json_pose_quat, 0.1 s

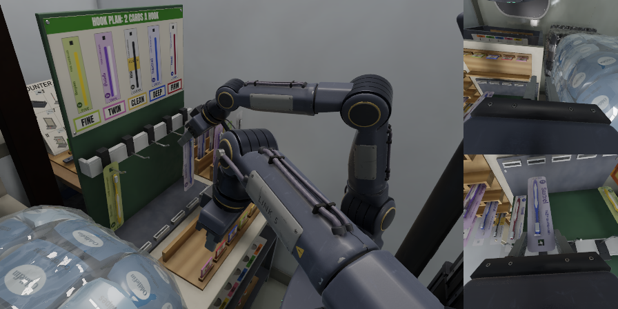R 596 -95 283, 63 0 -78, 0 100 0, 53. L 314 191 283, 21 0 -98, 0 100 0, 17. Base. Camera 124 518 721, 39 -75 -54, -86 -50 8
{"right": {"position": [0.596, -0.095, 0.283], "rotation": [0.332, -0.002, 0.943, -0.002], "gripper": 0.053}, "left": {"position": [0.314, 0.191, 0.283], "rotation": [0.104, -0.001, 0.995, 0.000], "gripper": 0.017}, "base": [0.000, 0.000, 0.000]}

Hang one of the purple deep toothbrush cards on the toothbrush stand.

{"right": {"position": [0.610, -0.095, 0.277], "rotation": [0.335, -0.002, 0.942, 0.001], "gripper": 0.046}, "left": {"position": [0.314, 0.191, 0.282]}}
